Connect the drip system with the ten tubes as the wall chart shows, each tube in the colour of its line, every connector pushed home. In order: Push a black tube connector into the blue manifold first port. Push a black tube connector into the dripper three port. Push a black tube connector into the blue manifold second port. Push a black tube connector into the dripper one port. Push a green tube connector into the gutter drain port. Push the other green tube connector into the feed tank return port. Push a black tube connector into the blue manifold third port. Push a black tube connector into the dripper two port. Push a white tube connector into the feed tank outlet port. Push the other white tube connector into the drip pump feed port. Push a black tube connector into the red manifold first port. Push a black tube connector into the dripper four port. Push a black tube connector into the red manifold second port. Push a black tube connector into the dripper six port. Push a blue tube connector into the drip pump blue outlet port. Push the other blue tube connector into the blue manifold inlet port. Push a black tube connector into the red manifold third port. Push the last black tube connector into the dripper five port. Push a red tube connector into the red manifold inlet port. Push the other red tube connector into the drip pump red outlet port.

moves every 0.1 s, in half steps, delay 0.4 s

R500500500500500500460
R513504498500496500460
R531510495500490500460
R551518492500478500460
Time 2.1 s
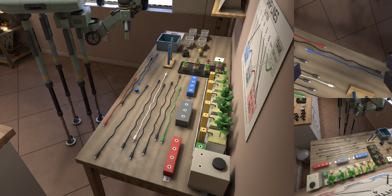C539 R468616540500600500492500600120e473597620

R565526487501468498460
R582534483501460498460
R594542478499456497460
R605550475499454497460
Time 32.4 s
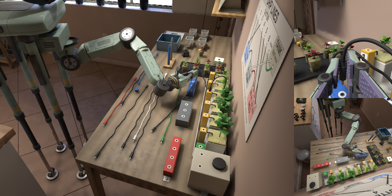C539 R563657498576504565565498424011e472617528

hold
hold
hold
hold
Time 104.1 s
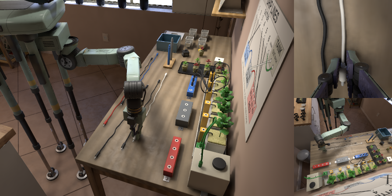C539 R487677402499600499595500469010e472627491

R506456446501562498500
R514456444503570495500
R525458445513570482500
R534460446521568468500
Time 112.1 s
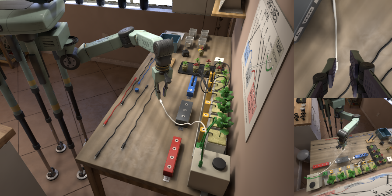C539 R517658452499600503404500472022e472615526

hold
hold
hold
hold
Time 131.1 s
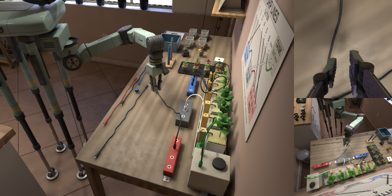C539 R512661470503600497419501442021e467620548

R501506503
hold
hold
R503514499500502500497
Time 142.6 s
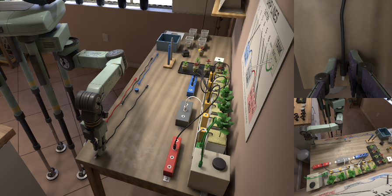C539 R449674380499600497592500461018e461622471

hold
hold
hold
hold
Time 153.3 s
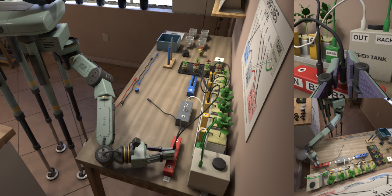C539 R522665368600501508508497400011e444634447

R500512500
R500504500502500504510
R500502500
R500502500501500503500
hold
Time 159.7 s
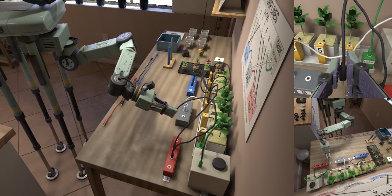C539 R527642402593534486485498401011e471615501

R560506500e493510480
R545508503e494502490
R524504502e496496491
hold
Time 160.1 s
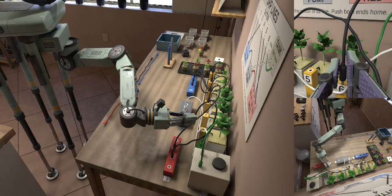C539 R543642393600506504504497400011e464621476

hold
R502502501
hold
R500506500
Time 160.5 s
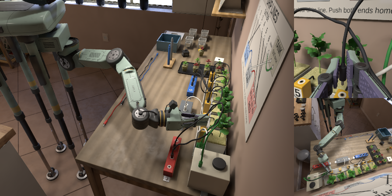C539 R555643392600504504504497400011e463622473

R500514500
R500522500
R500522500
R500518500
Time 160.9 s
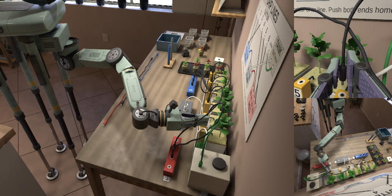C539 R555643393600505504504497400011e463622473

R500516500
R500516500
R500514500
R499516502
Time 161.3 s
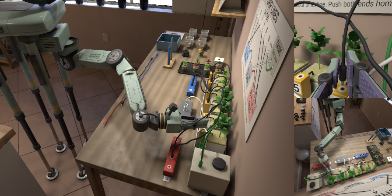C539 R555647392600505504504497400011e463624473

R500520500502500501500
R500526500
R500530500
R500532500
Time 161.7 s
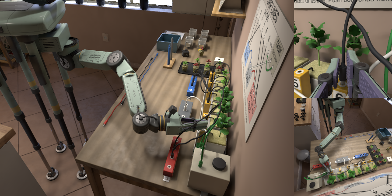C539 R555649392600504504504497400011e463626472

hold
hold
R502512501
R502504501501500505510
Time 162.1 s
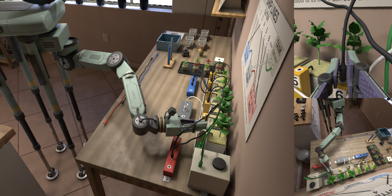C539 R555652392600502504504497400011e463627472

R502502501
hold
R500498500
R497498501
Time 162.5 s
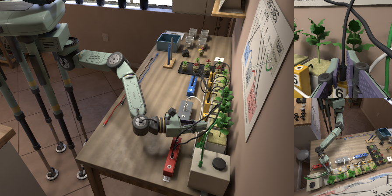C539 R555652392600503504504497400011e463627472

R486494501499500502500
R469488505498502503500
R453478510499506506500
R441474514501508510500
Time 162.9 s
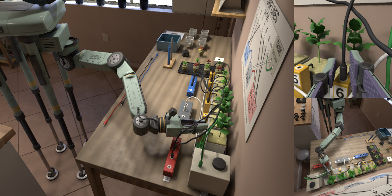C539 R555652393600504504504498400021e463627472

R423470525500510516500
R411470538501514522500e502422580
R406476559502514529500e509440600
R407484578503508534500e522484614
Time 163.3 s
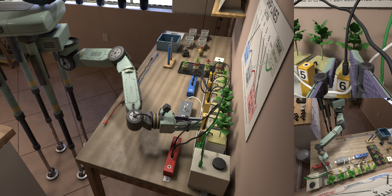C539 R549650394600507502502497400021e465622477

R418492594503498532500e523510604
R426498607503488532500e517518586
R436506611502476533500e509512565
R440510615500466537500e499498550
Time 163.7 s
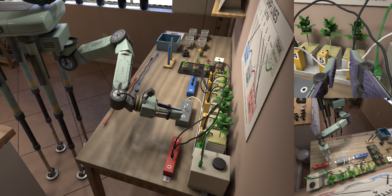C539 R528643404596525491492497400021e466608494

R444514620498458540500e494488550
R449516621496456544500
R451518624492452546500e489490563
R455522622488452544500e482484575
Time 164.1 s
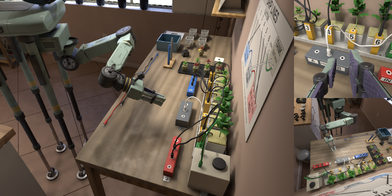C539 R512644427588548501503497400021e470610515

R458522624484450544500e474484589
R461524623478448545500e470500603
R463528624471446546500e462516617
R464532622466444543500e445512627
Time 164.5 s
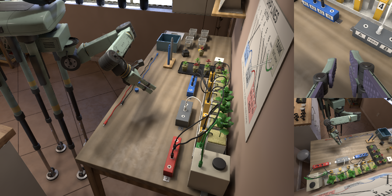C539 R501647454565573522535498406021e468608528

R469538618462442538500e435528631
R475542608463444532500e429536623
R480550595467450525500e423534608
R485548574475462515500e433536584
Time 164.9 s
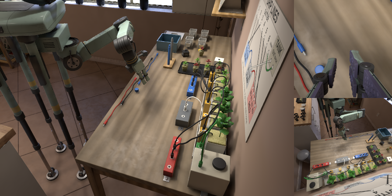C539 R492653480528593524568499426021e462608550

R489544558481470510500
R494534543487478506500
R496520523
hold
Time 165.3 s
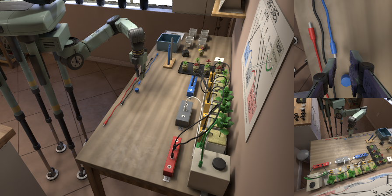C539 R487662502503600505590500457021e447614576

R500500500500500500500
hold
hold
hold
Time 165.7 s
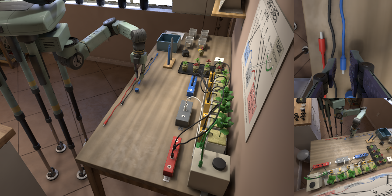C539 R486668510499600497595500469021e438621586

R501514498503500499496
R503530499503498499500
R501534498503498499500
R500532500
R500522500
R500514500500500500483
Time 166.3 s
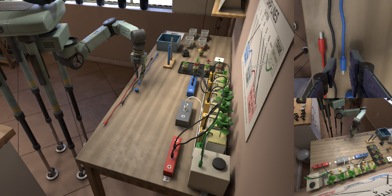C539 R486668510499600497595500469021e438621586

hold
R500508500
hold
hold
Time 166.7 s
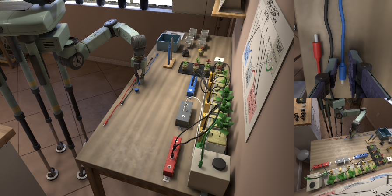C539 R486676509499600499595500470017e439624586

hold
hold
hold
R501480498500502500500
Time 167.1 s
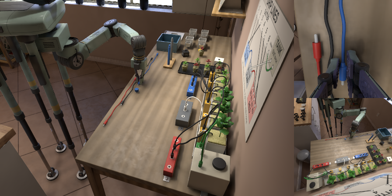C539 R486676509499600499595500470011e439624587

R503456495503508499500
R506442482513522494500
R511444469526534487500
R520456454540540479500e551434423
R528462440549544471500
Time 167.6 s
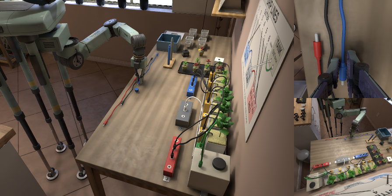C539 R486673509500600499595500469011e439623586

R535470423552544463500
R542472411549544455500e553438373
R551476400545542450500e557474374
R558482392539542449500e547486375
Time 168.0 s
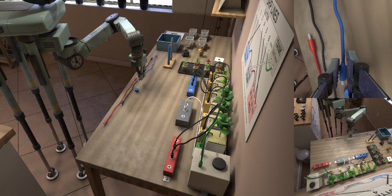C539 R489663501513597520584500445011e446611576

R567486389535542444500e537494380
R574484384532542440500e537514385
R581490388530534436500e530522384
R592494394527524433500
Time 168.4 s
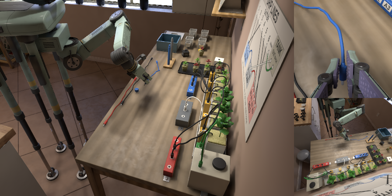C539 R499657481552575541562500422011e458600549

R597496408522514441500
R598500427516508456500
R595504456510504475500
R588508479503502490500
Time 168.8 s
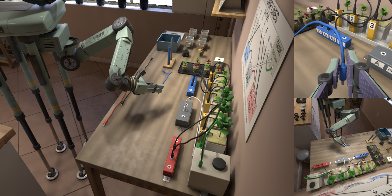C539 R516654457587532537540499408011e466601522

R568510498
R551510508
R527508509500502500500
hold
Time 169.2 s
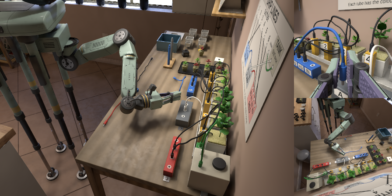C539 R537653443593503536536498407011e468609502

hold
hold
hold
hold
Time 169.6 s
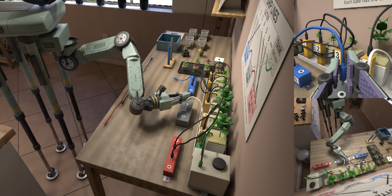C539 R545655444594502535535498406011e470613501

R501500503
hold
R502500501
hold
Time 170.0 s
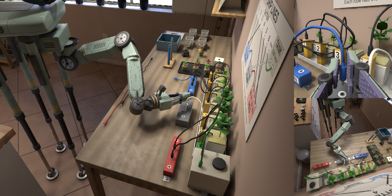C539 R545655444594503535535498406011e470613501

hold
hold
hold
hold
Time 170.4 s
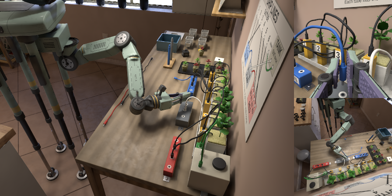C539 R546655444594503535535498406011e470613502

R500510500
R500518500
R500520500
R500518500
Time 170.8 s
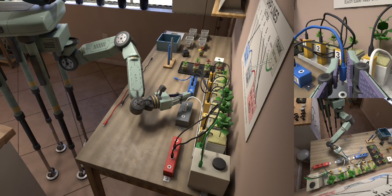C539 R546655444594503535535498406011e470613502

R500516500
R501514498
R498514499
R498516499
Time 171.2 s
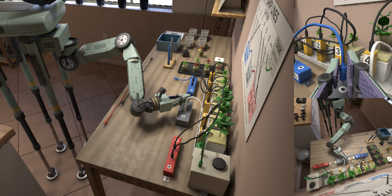C539 R546658444594503535535498406011e470614501

R498520499
R498524499
R500526500e501506494
R500532500
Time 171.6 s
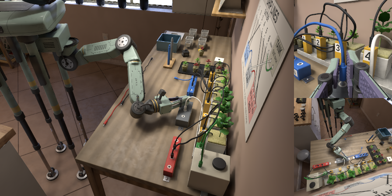C539 R546661444594502535535498406011e471616501

hold
R500524500
hold
hold
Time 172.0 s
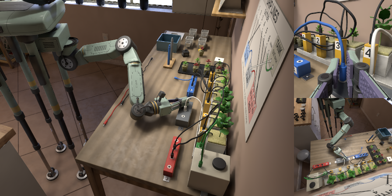C539 R545663444594500535535497406011e471618499

hold
hold
hold
hold
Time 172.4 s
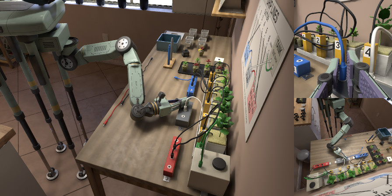C539 R545663444594500535535497406011e471618499

hold
hold
hold
hold
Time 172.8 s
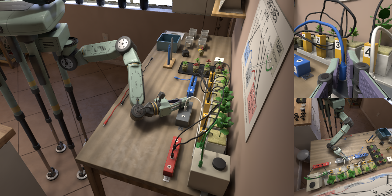C539 R545663444594500535535497406011e471618499

hold
hold
R500510500
R500502500500500507510
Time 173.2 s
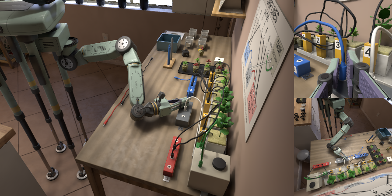C539 R545663444594500535535497406011e471618499

R500500500
hold
hold
R497500498
R484496495
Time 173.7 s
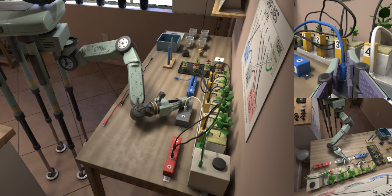C539 R545663444594501535535498406011e471618499

R470490492498500503500
R458484497494500515500
R451480509490500529500
R457478531482500547500
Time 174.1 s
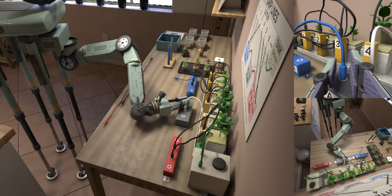C539 R545663444594503535535498406021e471617500

R468482555477500563500e492466613
R482486587477504572500e494498654
R494486610478512573500e489530674
R508488618483532569500e471536682
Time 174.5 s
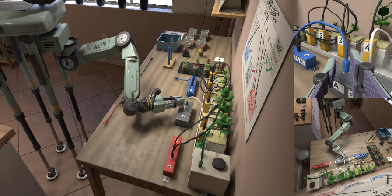C539 R537660444593514534535498406021e470612504

R514494612488554560500e454536667
R516496611494566554500e449540639
R517498610500570548500e461544595
R521504612505574542500
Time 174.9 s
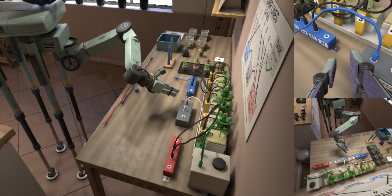C539 R532657461574562525531500405021e468611534

R523508613510576534500e483526537
R524514611510580522500e486522529
R523518604506582510500
R521526588503574502500
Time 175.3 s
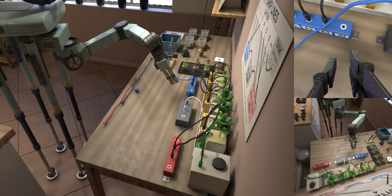C539 R535656485546589494486501401021e459619563

R516530567503562499500
R512538551503544499500
R507542532500524500500
R504530514
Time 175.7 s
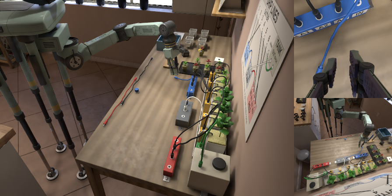C539 R540658508521596480433499426021e456625570

R502510504
R500500500501500498500
hold
hold
